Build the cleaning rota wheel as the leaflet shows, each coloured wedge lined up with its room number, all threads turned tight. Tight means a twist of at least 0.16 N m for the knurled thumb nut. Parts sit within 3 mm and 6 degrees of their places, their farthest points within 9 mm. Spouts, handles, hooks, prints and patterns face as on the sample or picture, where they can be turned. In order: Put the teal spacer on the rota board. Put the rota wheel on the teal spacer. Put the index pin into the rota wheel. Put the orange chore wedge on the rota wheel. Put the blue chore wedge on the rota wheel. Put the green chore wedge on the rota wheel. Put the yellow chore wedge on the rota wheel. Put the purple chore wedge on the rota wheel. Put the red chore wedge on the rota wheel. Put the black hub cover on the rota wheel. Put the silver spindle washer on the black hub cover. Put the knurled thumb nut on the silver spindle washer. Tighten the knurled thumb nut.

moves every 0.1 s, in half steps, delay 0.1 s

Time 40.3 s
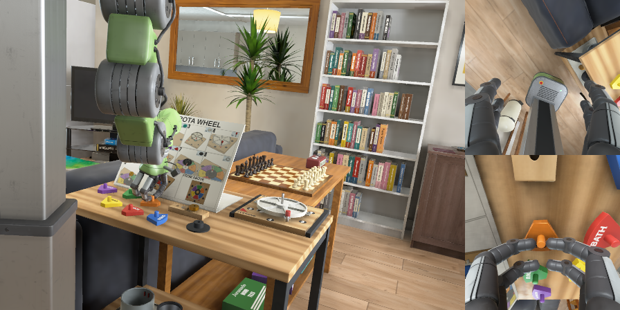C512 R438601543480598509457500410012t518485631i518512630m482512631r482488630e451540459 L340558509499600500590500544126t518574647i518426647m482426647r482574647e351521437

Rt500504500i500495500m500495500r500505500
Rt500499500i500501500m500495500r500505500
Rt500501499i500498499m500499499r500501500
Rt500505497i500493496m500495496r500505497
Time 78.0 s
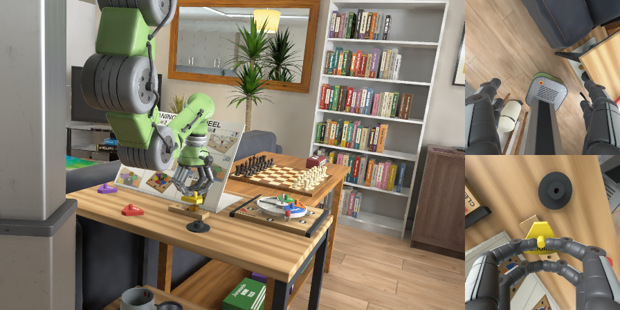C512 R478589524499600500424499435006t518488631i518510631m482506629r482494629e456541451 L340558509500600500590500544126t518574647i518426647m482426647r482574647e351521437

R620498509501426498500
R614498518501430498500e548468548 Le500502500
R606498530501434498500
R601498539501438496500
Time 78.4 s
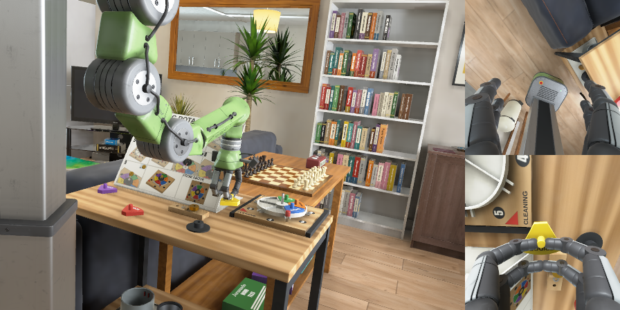C512 R503589525498600500466499406006t518488631i518510631m482506629r482494629e465536459 L340558509500600500590500544126t518574647i518426647m482426647r482574647e351521437

R595500544501448496500
R587500543501460498500
R569500535502476499500
R547502525
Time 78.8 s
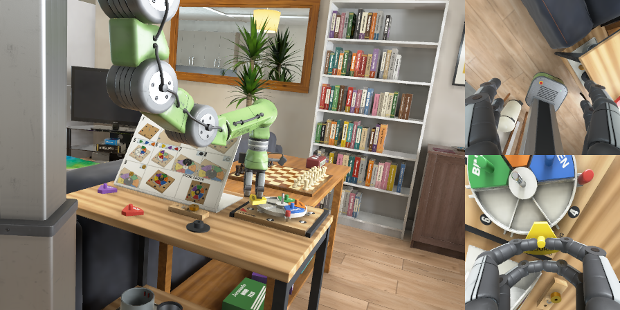C512 R523590533499600499503499400006t518488631i518510631m482506629r482494629e477528471 L340558509499600500590500544126t518574647i518426647m482426647r482574647e351521437

R522500511
hold
hold
R498498499
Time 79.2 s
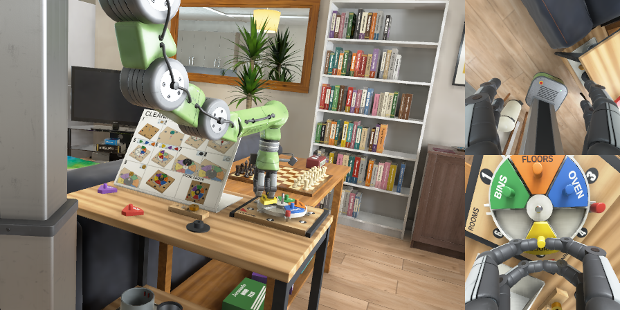C512 R529590537499600500507500400006t518488631i518510631m482506629r482494629e482526475 L340558509499600500590501544126t518574647i518426647m482426647r482574647e351521437

hold
hold
R498500499499500502500
R496500499499500504500
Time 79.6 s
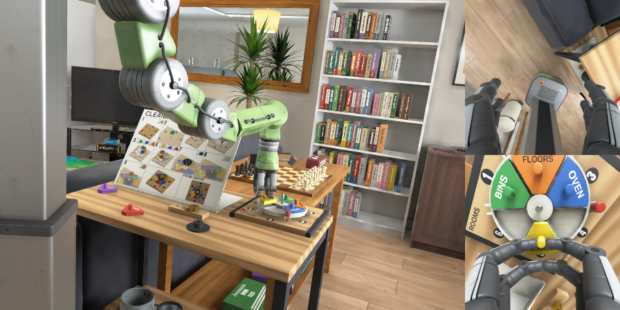C512 R529590537500600500507500400006t518488631i518510631m482506629r482494629e482526475 L340558509499600500590501544126t518574647i518426647m482426647r482574647e351521437

R496500499
R496502499499500502500
R496504499
R498506499
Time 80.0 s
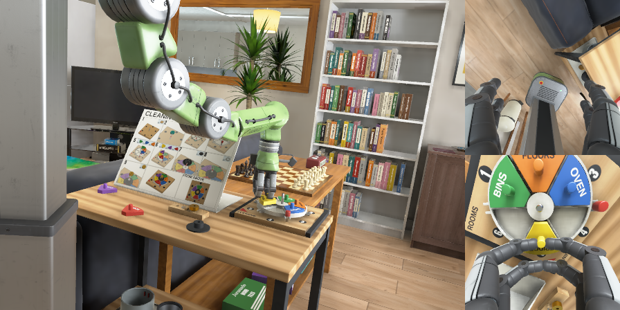C512 R529591537498600499507500400006t518488631i518510631m482506629r482494629e483525476 L340558509499600500590501544126t518574647i518426647m482426647r482574647e351521437

R501506498
R501506498
R501508498
R499508498
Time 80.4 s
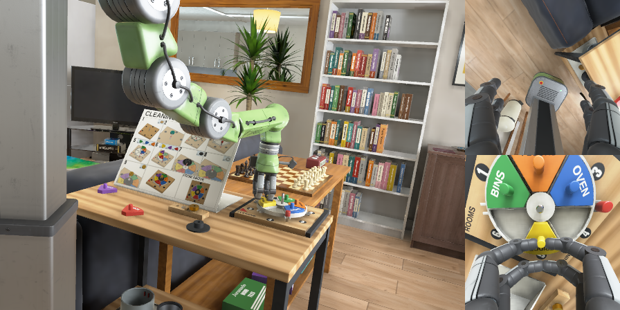C512 R529592537497600499507499400006t518488631i518510631m482506629r482494629e483525476 L340558509499600500590501544126t518574647i518426647m482426647r482574647e351521437

R499504498
hold
hold
hold
hold
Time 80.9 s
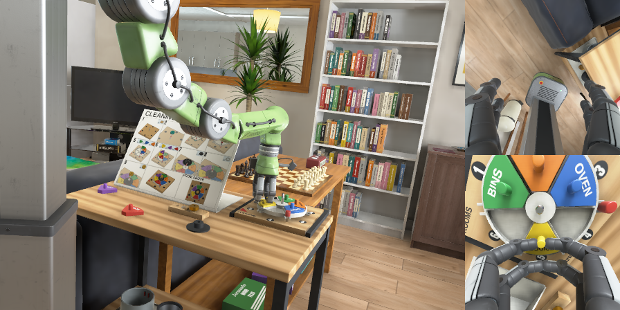C512 R529594537498600499507500400006t518488631i518510631m482506629r482494629e483526476 L340558509499600500590500544126t518574647i518426647m482426647r482574647e351521437

R497498497
hold
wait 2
R498498499t500505498i500491496m500494497r500506497
R498496499t500499500i500499500m500499500r500501500
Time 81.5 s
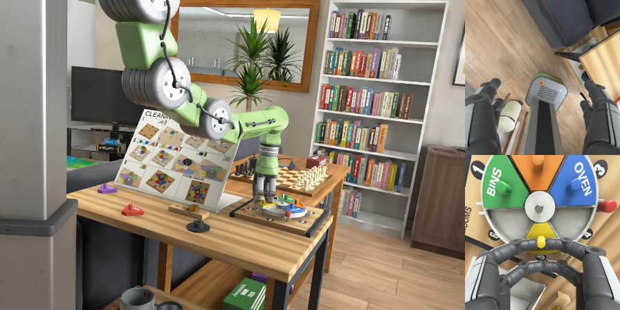C512 R529594537498600499507500400006t518488631i518510631m482506629r482494629e483526476 L340558509499600500590500544126t518574647i518426647m482426647r482574647e351521437

Ri500501500m500501500r500499500
R499494498t500498500i500502500m500502500r500498500
Rt500498499i500502499m500502499r500498499
R499494498t500498499i500503499m500503499r500497499
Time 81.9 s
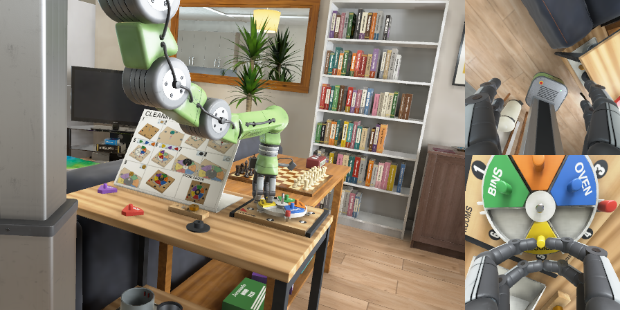C512 R529593537497600499507500400010t518486631i518512631m482507630r482493630e483526476 L340558509499600500590501544126t518574647i518426647m482426647r482574647e351521437

R499494498t500493500i500508500m500511501r500489501
R497490497t500488500i500513500m500516501r500484501
R488484492t500491500m500515501r500485501
R473480486500502500500t500496500
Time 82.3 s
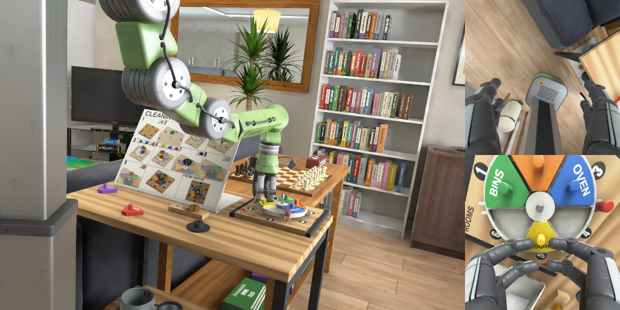C512 R529592537498600499507500400024t518479631i518518631m482516630r482484630e483525476 L340558509499600500590501544126t518574647i518426647m482426647r482574647e351521437

R446482471500508500500
R419490457500516500500
R403496448500530500500
R399496446500542500500
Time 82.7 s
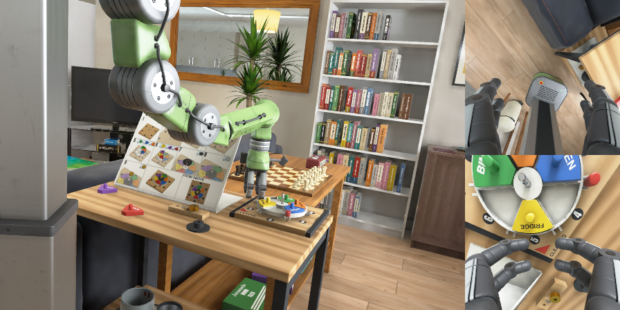C512 R519589532498600500502500400035t518475631i518525631m482525630r482475630e475530469 L340558509499600500590501544126t518574647i518426647m482426647r482574647e351521437

R400498459500548500500
R401500474498548499500
R397502490498550501500
R393500503498552501500
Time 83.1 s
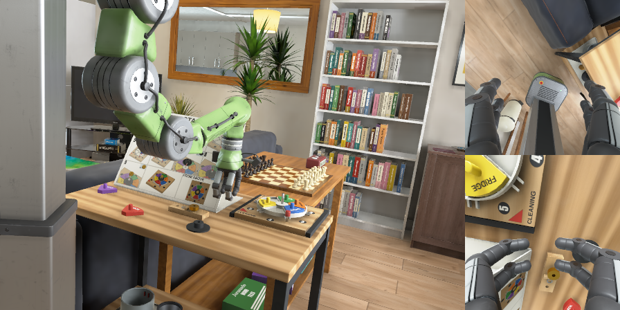C512 R498589524499600501471501404035t518475631i518526631m482526630r482475630e462536456 L340558509499600500590500544126t518574647i518426647m482426647r482574647e351521437

R388500516499556502500
R385500528500558500500
R379500541500560500500
R380498551499562502500
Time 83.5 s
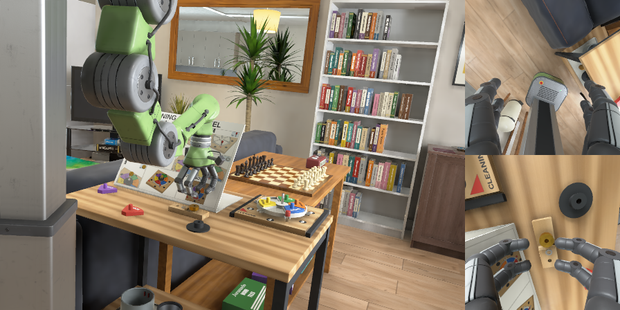C512 R475589527500600501436501423035t518475631i518526631m482526630r482475630e456539453 L340558509499600500590501544126t518574647i518426647m482426647r482574647e351521437

R380500558499564502500
R383500563499566502500
R385498563501564502500
R382498565502564501500
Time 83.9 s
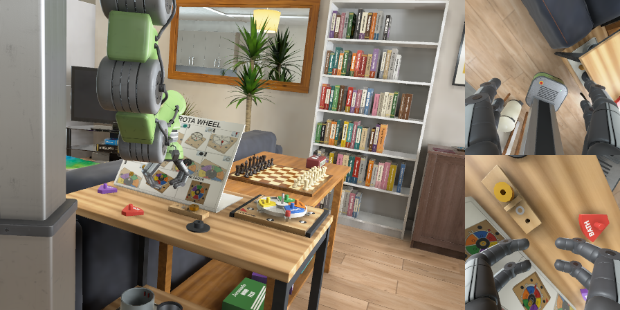C512 R451590539501600500409501459035t518475631i518526631m482526630r482475630e451539462 L340558509499600500590501544126t518574647i518426647m482426647r482574647e351521437

R382498565502564501500
R384498565502564501500
R384498565501564502500
R387502564501562502500
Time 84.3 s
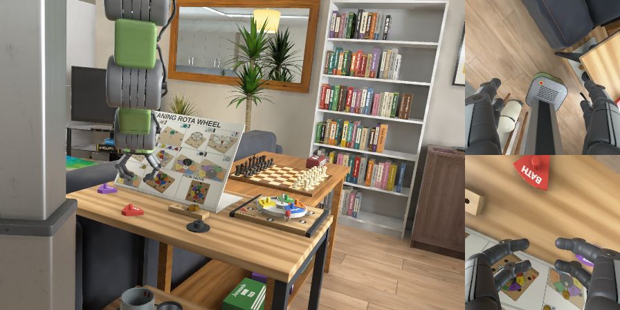C512 R427590552501600500400501504035t518475631i518526631m482526630r482475630e442535477 L340558509499600500590501544126t518574647i518426647m482426647r482574647e351521437

R397512557501548502500
R414520549501532502500
R442528533501518502500
R469530518
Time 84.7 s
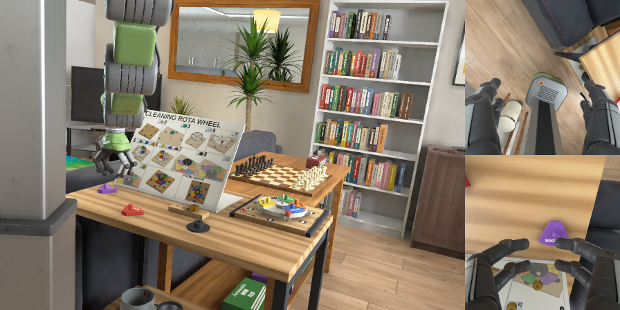C512 R405592564501600499407501538035t518475631i518526631m482526630r482475630e431525492 L340558509499600500590500544126t518574647i518426647m482426647r482574647e351521437

R490522505
hold
hold
R502498499
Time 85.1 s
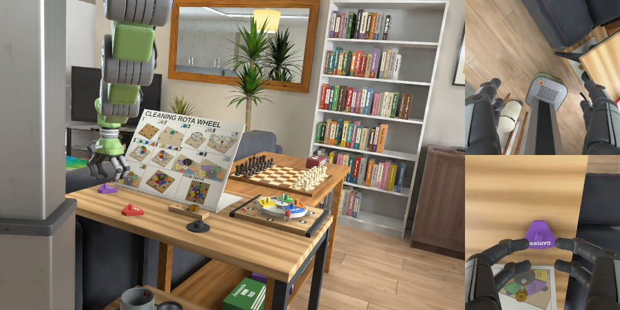C512 R401597567500600499409501541035t518475631i518526631m482526630r482475630e428521496 L340558509500600500590500544126t518574647i518426647m482426647r482574647e351521437

R502500499t500505500i500497500m500498500r500502500
R502506499t500507500i500495500m500495500r500505500
R505516497i500495500
R503520497i500495500m500495500r500505500
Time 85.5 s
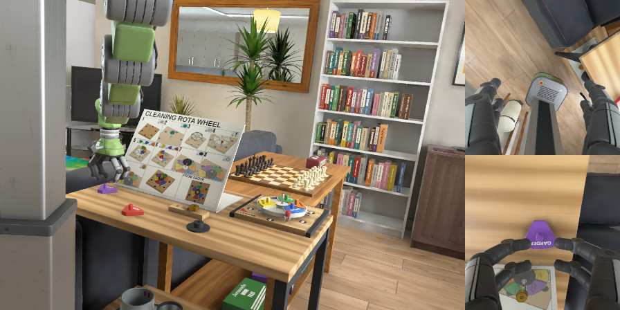C512 R401597567500600500409500541029t518479631i518523631m482524630r482476630e428521496 L340558509500600500590500544126t518574647i518426647m482426647r482574647e351521437

R504520495i500495500m500495500r500505500
R501512496502498501500t500501500i500495500m500495500r500505500
Rt500502500i500495500m500495500r500505500
Rt500503500i500495500m500495500r500505500
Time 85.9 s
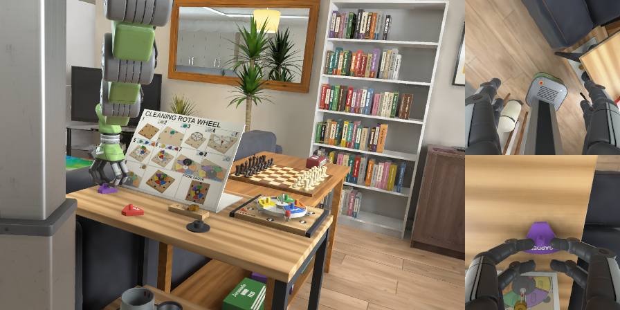C512 R401601567500600500409500540020t518482631i518518631m482518630r482482630e428521496 L340558509500600500590500544126t518574647i518426647m482426647r482574647e351521437

Rt500503500i500495500m500495500r500505500
R502498499t500504500i500495500m500495500r500505500
Rt500504500i500495500m500495500r500505500
Rt500504500i500495500m500495500r500505500
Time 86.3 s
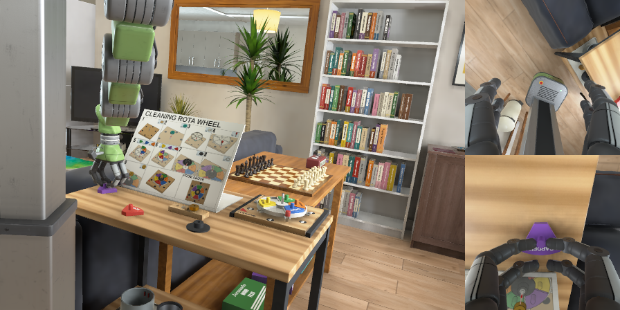C512 R401602567500600500408500540011t518485631i518512631m482512630r482488630e428521496 L340558509500600500590500544126t518574647i518426647m482426647r482574647e351521437

Rt500499499i500500499m500495500r500505500
Rm500495500r500505500
Rt500501499i500498499m500499500r500501500
Rt500506498i500492497m500496497r500505497
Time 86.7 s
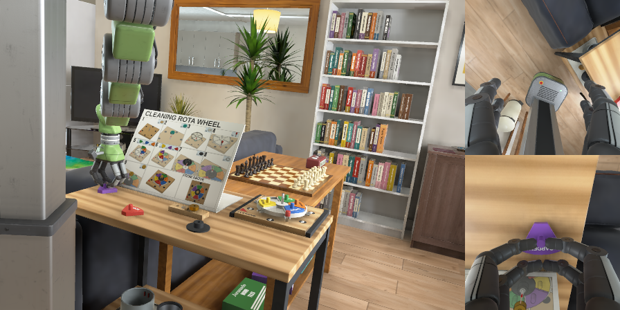C512 R401602567500600500408500540010t518485631i518512631m482507631r482493631e428521496 L340558509500600500590500544126t518574647i518426647m482426647r482574647e351521437

Rt500510496i500487494m500491493r500509493
Rt500511494i500484491m500488491r500513491
Rr500511492
Rt500510494m500488492r500512492
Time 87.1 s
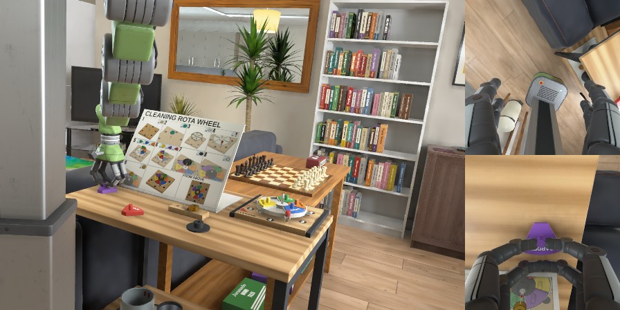C512 R401602567500600500408500540006t518488631i518510631m482506629r482494629e428521496 L340558509500600500590500544126t518574647i518426647m482426647r482574647e351521437

R503498497i500484491m500488493
hold
hold
hold
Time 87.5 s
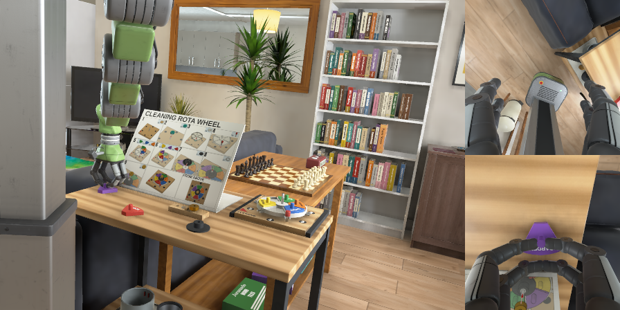C512 R401602567500600500408500540006t518488631i518510631m482506629r482494629e428521496 L340558509500600500590500544126t518574647i518426647m482426647r482574647e351521437

R503478497
R506458495
R516438494500498500500
R529434488500496500500
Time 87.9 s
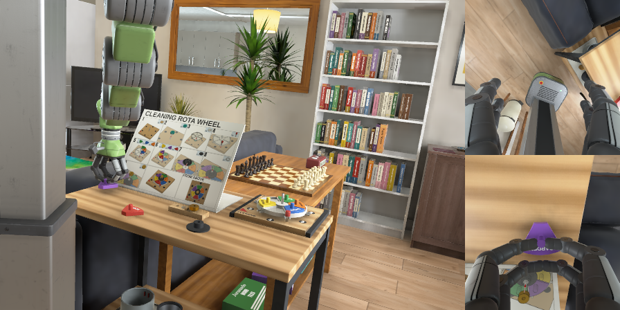C512 R402596566500600500408500540006t518488631i518510631m482506629r482494629e429522495 L340558509500600500590500544126t518574647i518426647m482426647r482574647e351521437

R543438482500492500500
R559450476498488499500
R573464472498486499500
R587476468498482499500
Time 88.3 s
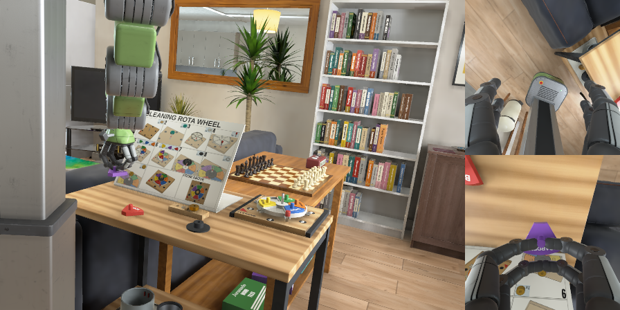C512 R412584563499600501406499534006t518488631i518510631m482506629r482494629e434527489 L340558509500600500590500544126t518574647i518426647m482426647r482574647e351521437

R601488462498478499500
R613494457499474498500
R618498454499474498500
R621498453498474499500
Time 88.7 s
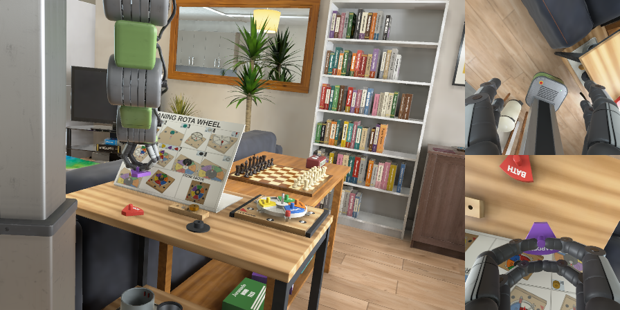C512 R433582555500600501402500518006t518488631i518510631m482506629r482494629e443533481 L340558509500600500590500544126t518574647i518426647m482426647r482574647e351521437

R621498453498472499500
R623498454499472498500
R623498454499474498500
R621498453498474499500
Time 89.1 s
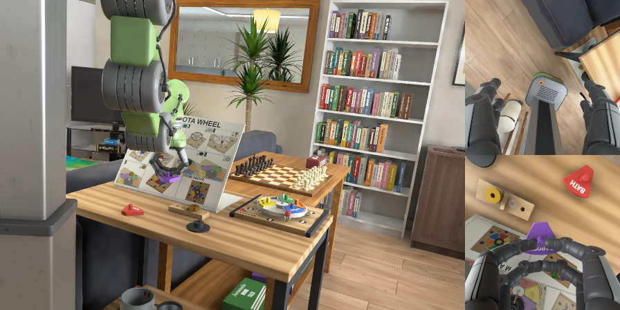C512 R457582546500600500400500499006t518488631i518510631m482506629r482494629e452536471 L340558509500600500590500544126t518574647i518426647m482426647r482574647e351521437

R621498453498472499500
R622498455501472498500
R623498460501474498500
R621498468499474498500
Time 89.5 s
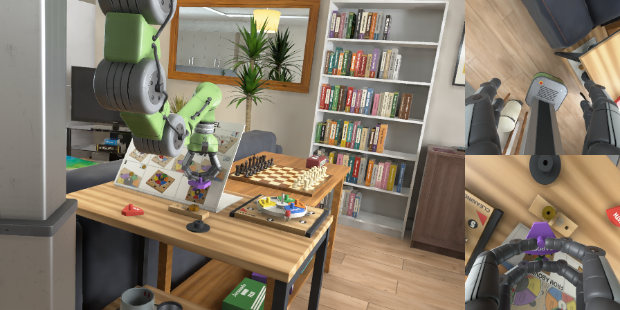C512 R482581537499600501402499480006t518488631i518510631m482506629r482494629e459536465 L340558509500600500590500544126t518574647i518426647m482426647r482574647e351521437

R618498477499474498500
R610496487499476498500
R600496501501480498500
R591496511501482498500
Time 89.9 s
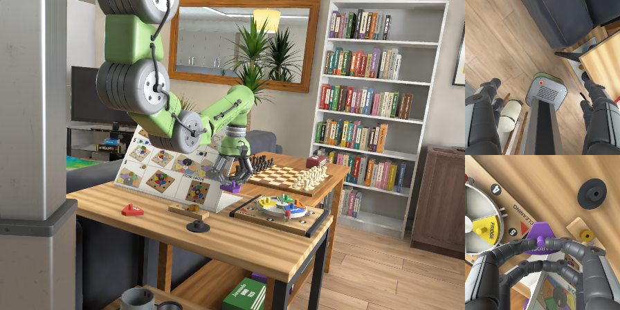C512 R506581533499600500407499463006t518488631i518510631m482506629r482494629e468533466 L340558509500600500590500544126t518574647i518426647m482426647r482574647e351521437

R580496524501482498500
R571496536501482498500
R569500554501482498500
R568506565501484498500
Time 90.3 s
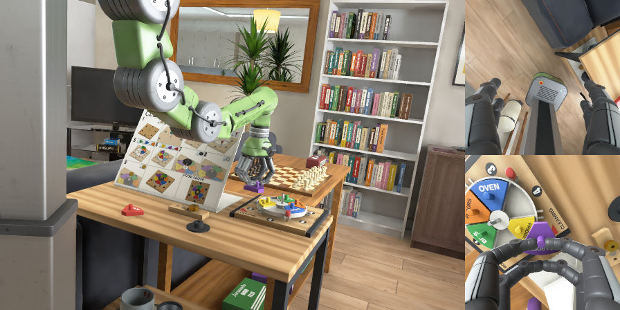C512 R523581539499600500413499451006t518488631i518510631m482506629r482494629e478528474 L340558509499600500590500544126t518574647i518426647m482426647r482574647e351521437

R561518562502486499500
R549530551502492499500
R530536532t500510495i500484490
R514532515
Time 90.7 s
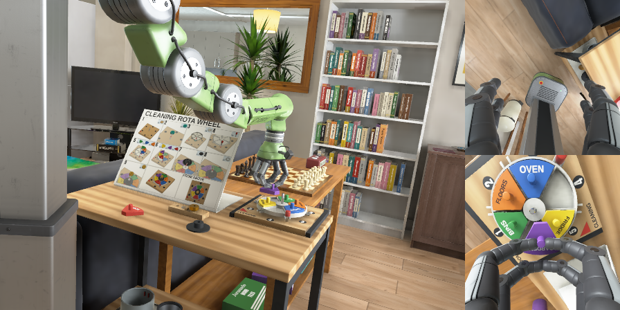C512 R535586550499600499417499444006t518488631i518510631m482506629r482494629e489517487 L340558509499600500590500544126t518574647i518426647m482426647r482574647e351521437

R501522502
hold
hold
hold
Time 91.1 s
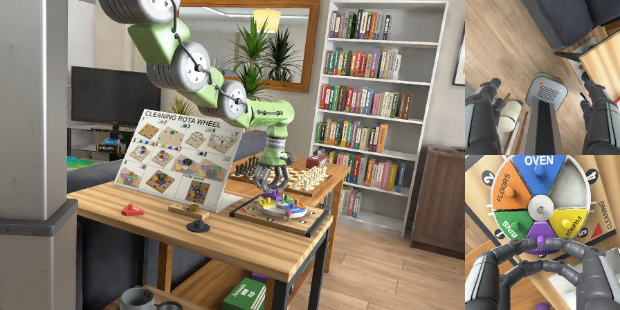C512 R536590552500600500417500444006t518488631i518510631m482506629r482494629e491515490 L340558509499600500590500544126t518574647i518426647m482426647r482574647e351521437

R498498499
hold
hold
R496500499502500501500
hold
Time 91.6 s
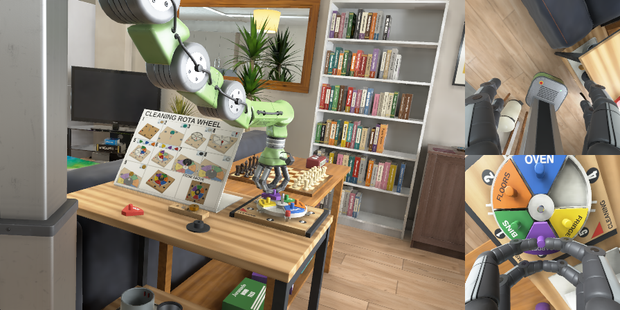C512 R536590552500600500417500444006t518488631i518510631m482506629r482494629e491515490 L340558509499600500590501544126t518574647i518426647m482426647r482574647e351521437

R496502499
R496502499
R496506499
R499506498
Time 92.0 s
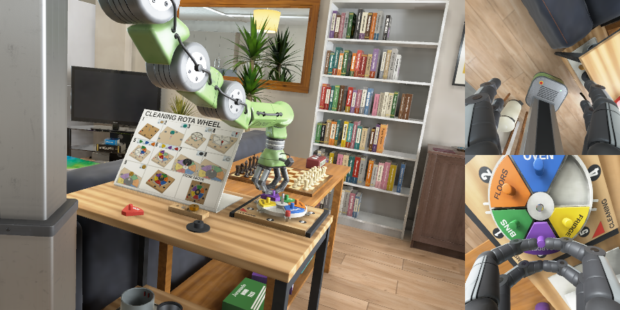C512 R536591552499600501417500444006t518488631i518510631m482506629r482494629e491515490 L340558509499600500590501544126t518574647i518426647m482426647r482574647e351521437

R501506496
R499506496
R499508496
R499508498
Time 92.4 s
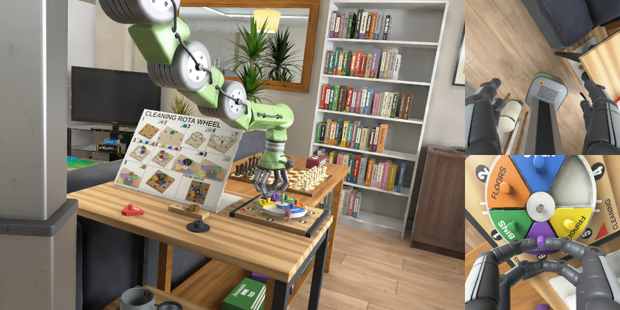C512 R536593552499600501417500445006t518488631i518510631m482506629r482494629e491515490 L340558509499600500590501544126t518574647i518426647m482426647r482574647e351521437

R499502498
hold
hold
hold
hold
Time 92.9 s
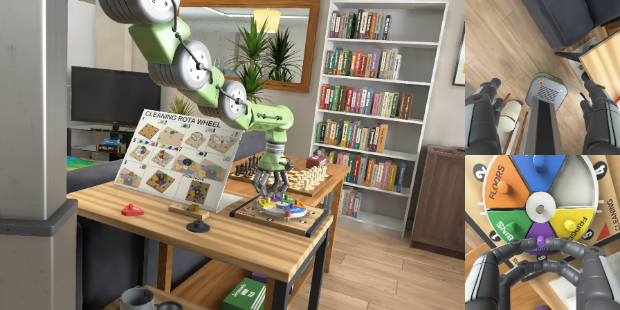C512 R536594552499600501417500444006t518488631i518510631m482506629r482494629e491515490 L340558509499600500590501544126t518574647i518426647m482426647r482574647e351521437

hold
R494498498
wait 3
Rt500505497i500491495m500493496r500506496
R499496498t500499500i500499500m500499500r500501500
Ri500501500m500501500r500499500
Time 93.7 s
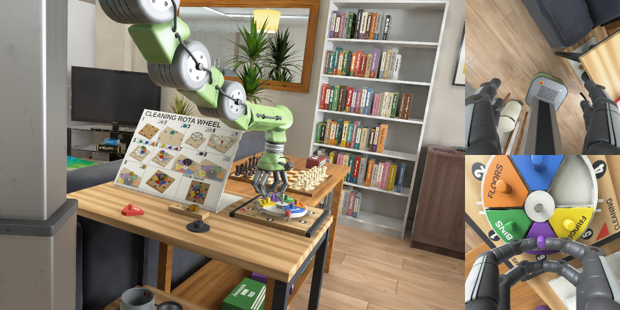C512 R535594552499600501417500444006t518487631i518510631m482506629r482494629e491515490 L340558509499600500590501544126t518574647i518426647m482426647r482574647e351521437

R499494498t500499500i500502500m500502500r500498500
Rt500498500i500502500m500502500r500498500
R499494498t500497500i500502500m500503500r500497500
R499492498t500492499i500508499m500510500r500489500
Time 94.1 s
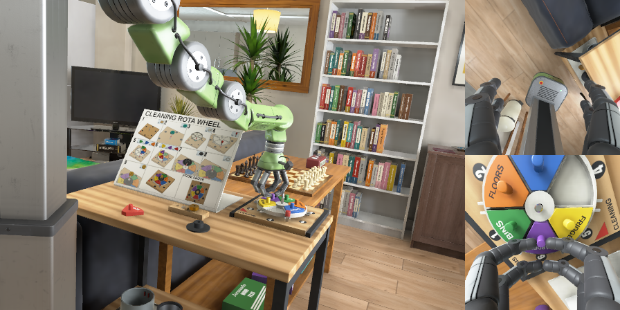C512 R535593552499600501417500445011t518485631i518512632m482508630r482492630e491515490 L340558509499600500590501544126t518574647i518426647m482426647r482574647e351521437

R497490497t500488499i500513499m500516501r500484501
R490482493t500492499m500515501r500485501
R480474483
R458474466500506500500
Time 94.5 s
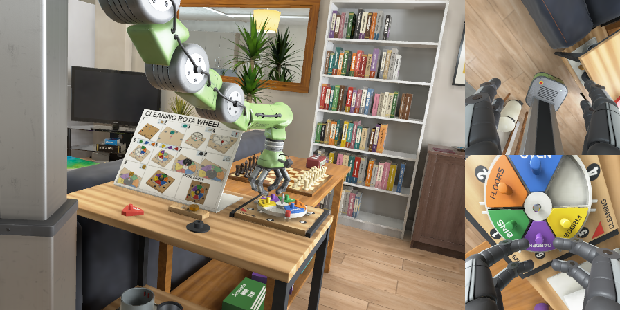C512 R534591551500600501417500445033t518474630i518524631m482523630r482477631e490516489 L340558509499600500590501544126t518574647i518426647m482426647r482574647e351521437

R435484447500514500500
R411496429499528502500
R398502421499542502500
R392506423498550501500
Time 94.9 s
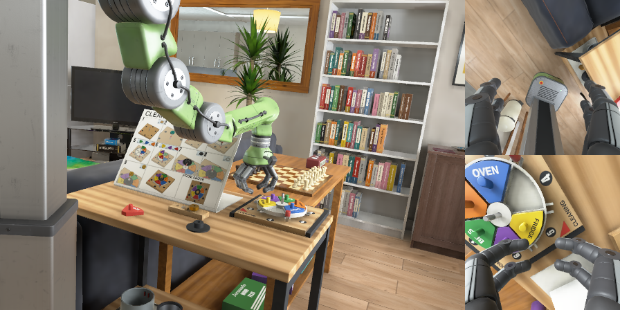C512 R520588540500600502410500457035t518474630i518525631m482525631r482475631e480528477 L340558509499600500590501544126t518574647i518426647m482426647r482574647e351521437

R387508432498552501500
R383508444498552501500
R377510452498552501500
R372508461498552501500
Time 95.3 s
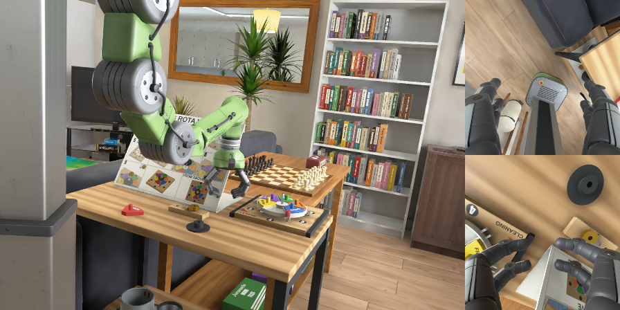C512 R497590527501600501400501492035t518474630i518525631m482525631r482475631e464539460 L340558509499600500590501544126t518574647i518426647m482426647r482574647e351521437

R369508471498554501500
R368508481499554502500
R366510489499552502500
R366510493499552502500
